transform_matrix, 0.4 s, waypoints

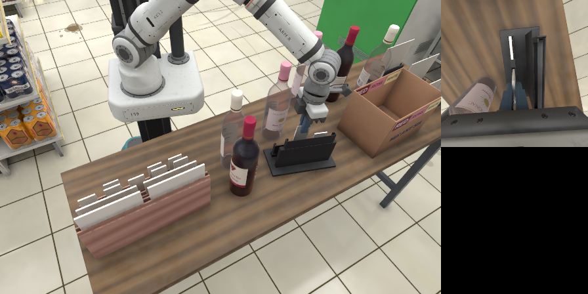R 428 480 134, 0 -1 -100, 100 -2 0, 4. Camera 1011 76 822, -62 15 -77, 21 98 2
matrix: 0.017 1.000 0.001 0.428 1.000 -0.017 -0.009 0.480 -0.009 0.001 -1.000 0.134; gripper: 0.004

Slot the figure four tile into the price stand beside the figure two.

matrix: 0.017 1.000 0.001 0.428 1.000 -0.017 -0.009 0.480 -0.009 0.001 -1.000 0.122; gripper: 0.000
